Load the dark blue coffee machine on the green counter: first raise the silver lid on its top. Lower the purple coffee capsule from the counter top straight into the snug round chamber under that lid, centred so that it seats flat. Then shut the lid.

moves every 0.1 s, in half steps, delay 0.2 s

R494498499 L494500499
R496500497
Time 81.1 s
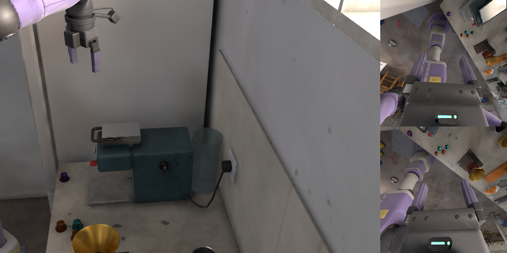C533 R435619488500600500582500443068e406572439 L385604547500600500582500442068e329567551

R501510492498504498500
R511526486496510497500e516524499
R518544481493516495500e527544497
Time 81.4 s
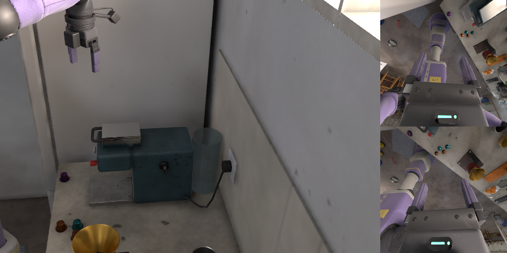C533 R435619487500600500582500442068e406572438 L385604547500600500582500442068e329567551

R525562476491522492500e529556495
R526578478490526490500e531570495
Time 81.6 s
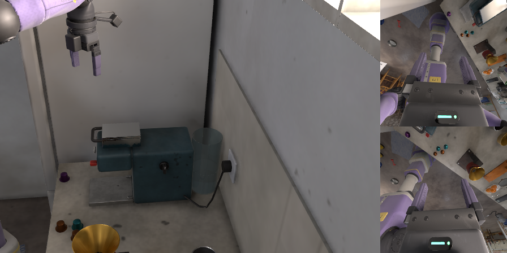C533 R437623486501600498579498438068e409577437 L384604547500600500582500442068e329567551

R525592484488530486500e533586500
R519600495489530482500e531598507
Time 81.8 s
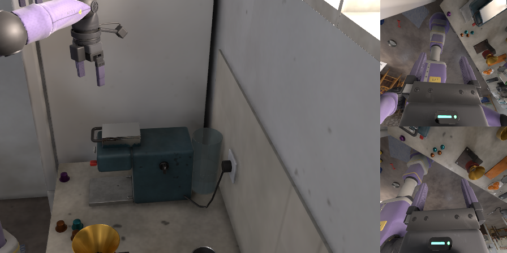C533 R441631483504600494573493431068e412585437 L385604547500600500582500442068e329567551

R510604510494528477500e528606515
R501606529499528473500e518618523
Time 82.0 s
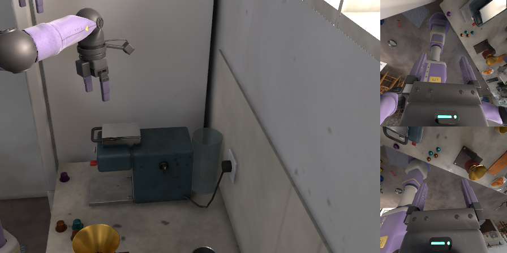C533 R444642482508599489564487424068e415595437 L385604547500600500582500442068e329567551

R491598549503526470500e512618537
R482586568510524467500e502610547
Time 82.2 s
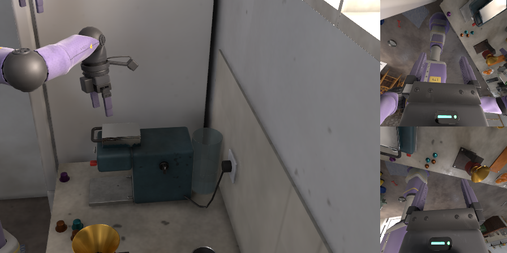C533 R445654484515598486554480418068e418607440 L385604547500600500582500442068e328567551

R473568585518522467500e494604556
R464550591526518470500e486592558
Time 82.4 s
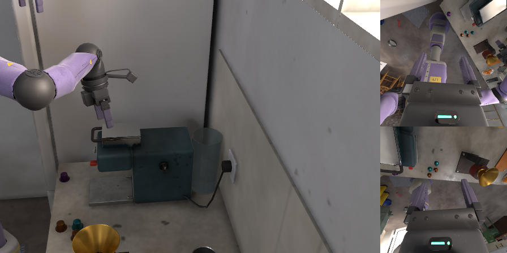C533 R445665491525596486543476413068e418619445 L385604547500600500582500442068e328567551

R459532592530516471500
R458516588531514475500
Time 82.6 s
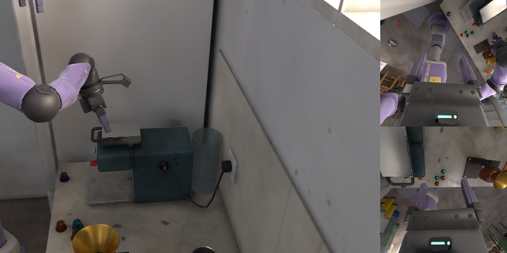C533 R442672500535593490533478408068e416629451 L385604547500600500582500442068e328567551

R458506576528512481500
R463500559525510484500
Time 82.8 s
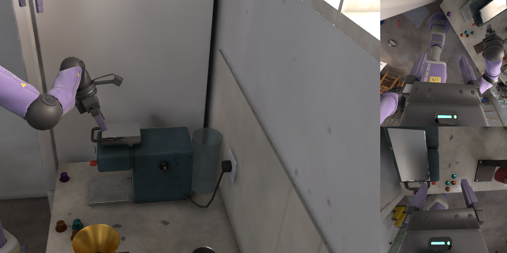C533 R437675511544590498525486404068e414636457 L385604547500600500582500442068e328567551

R475496540520506489500
R484496522511502496500
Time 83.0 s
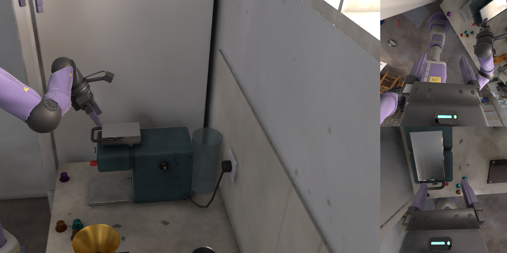C533 R433676519550586505520494402068e412641461 L385604547500600500582500442068e329567551

hold
R496498499500500498500
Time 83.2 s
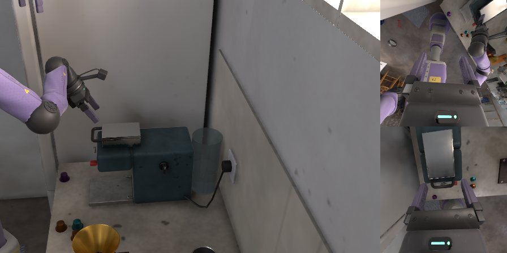C533 R431675522553584509518499402068e411642463 L385604547500600500582500442068e329567551

hold
hold
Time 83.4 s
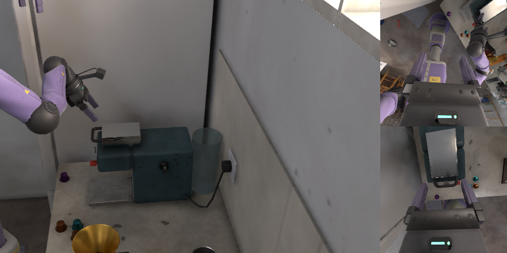C533 R431675523553584510518500402068e411642463 L385604547500600500582500442068e329567551

hold
hold
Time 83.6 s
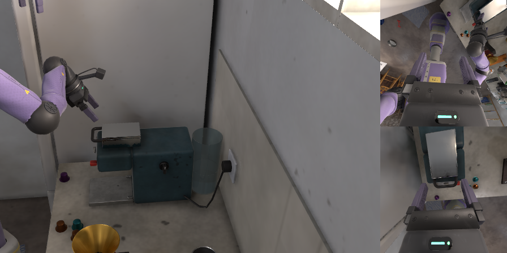C533 R431675523554584509518500402068e411642463 L385604547500600500582500442068e329567551

R494496499
R492496499
hold
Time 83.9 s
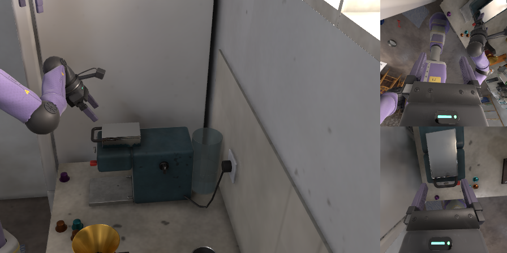C533 R431675523554584509518500402068e411642463 L385604547500600500582500442068e329567551

hold
R494500499500500500460
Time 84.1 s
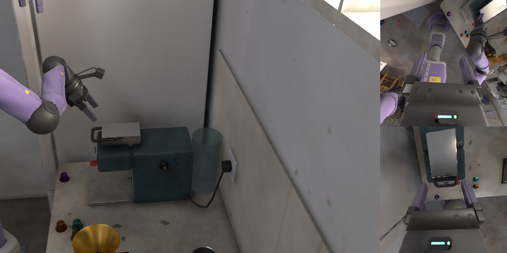C533 R430675523554584509518500402068e411642463 L385604547500600500582500442068e329567551

R480512497501500494460
R463526491502500486460
R447540489503500480465
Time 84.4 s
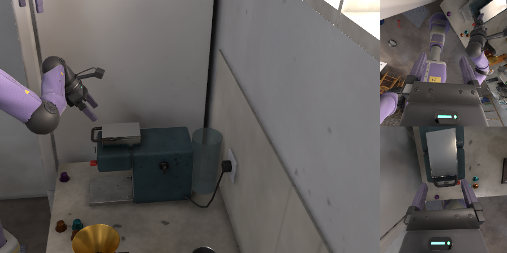C533 R430676523554583510518500402064e410643463 L385604547500600500582500442068e329567551

R439546489504500476500
R447538491503500480500
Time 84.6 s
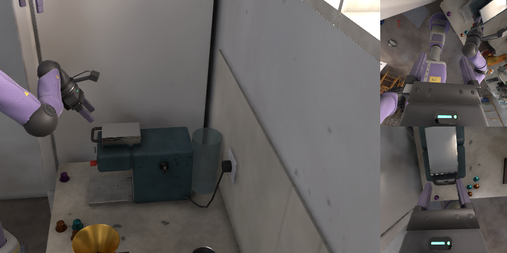C533 R425679522560580510518500402035e407646462 L385604547500600500582500442068e329567551

R463526493502500486500
R480512497
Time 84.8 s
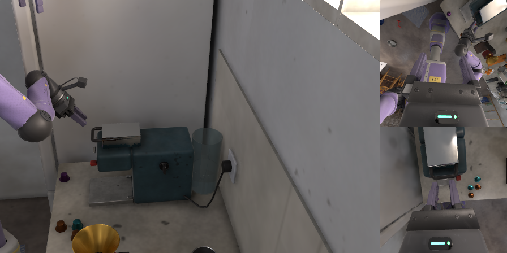C533 R419685521566574512518500402022e403650462 L384604547500600500582500442068e329567551

hold
R498500500
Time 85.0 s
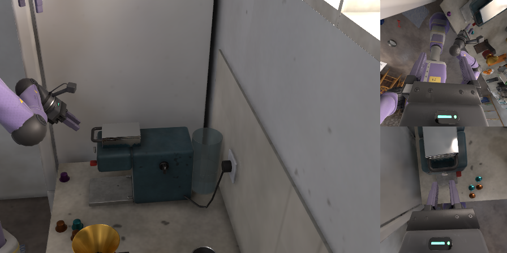C533 R416687520570571512517500402022e401651462 L384604547500600500582500442068e329567551

hold
hold
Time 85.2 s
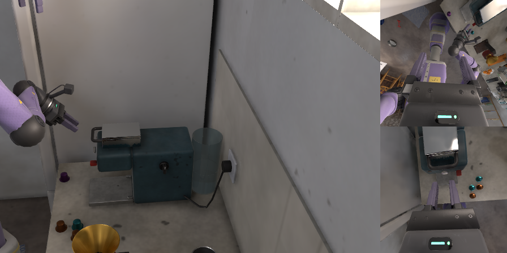C533 R416687520569571512517500402022e401651461 L385604547500600500582500442068e329567551

hold
R504512501502500490500
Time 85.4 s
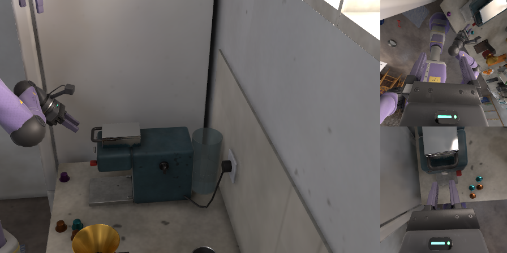C533 R416687520569571512517500402022e401651462 L385604547500600500582500442068e329567551

R516528501503500482500
R520536501503500480500
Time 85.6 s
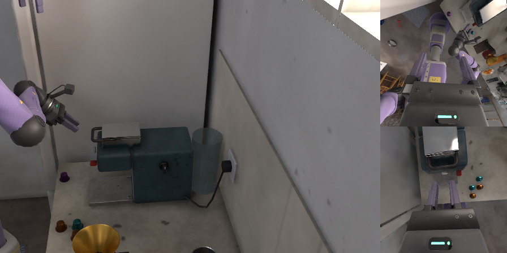C533 R416688520570570512517500402022e401652462 L385604547500600500582500442068e329567551

R522536502503500480500
R528534505504500487500
